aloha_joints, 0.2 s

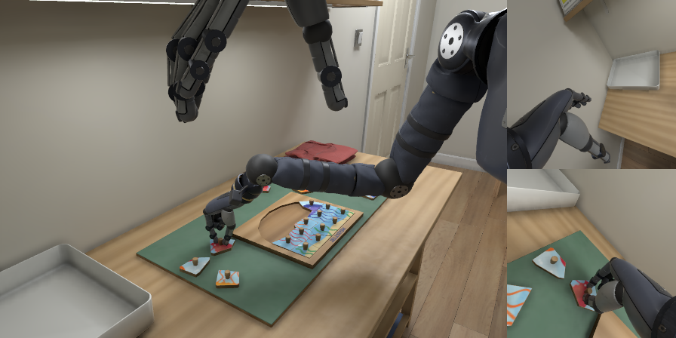R joints 8 20 0 92 1 -68 32, 542 -378 33, 0 0 -100, 87 -49 1, 3, tips 15 33 125, 16 58 126, 6 43 74, -10 40 66, -22 39 60. L joints 106 42 -74 113 76 -97 68, 507 138 483, 0 0 -100, -100 0 0, 96, tips 15 12 123, 21 -106 124, 4 -106 125, -13 -107 122, -28 -104 102. Torso joints 753. Base. Camera 549 435 543, -10 -92 -37, -99 11 -1
[1.852, 0.732, -1.295, 1.972, 1.333, -1.698, 1.188, 1.00, 0.015, 0.012, 0.123, 0.021, -0.106, 0.124, 0.004, -0.106, 0.125, -0.013, -0.107, 0.122, -0.028, -0.104, 0.102, 0.144, 0.353, -0.005, 1.613, 0.020, -1.191, 0.562, 0.03, 0.015, 0.033, 0.125, 0.016, 0.058, 0.126, 0.006, 0.043, 0.074, -0.010, 0.040, 0.066, -0.022, 0.039, 0.060, 0.753, 0.000, 0.000, 0.000]

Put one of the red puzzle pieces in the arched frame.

[1.852, 0.733, -1.295, 1.973, 1.333, -1.698, 1.188, 1.00, 0.015, 0.012, 0.123, 0.021, -0.106, 0.124, 0.004, -0.106, 0.125, -0.013, -0.107, 0.122, -0.028, -0.104, 0.102, 0.148, 0.357, -0.002, 1.637, 0.026, -1.218, 0.558, 0.00, 0.016, 0.040, 0.123, 0.016, 0.052, 0.123, 0.007, 0.043, 0.072, -0.010, 0.040, 0.063, -0.021, 0.040, 0.058, 0.753, 0.000, 0.000, 0.000]
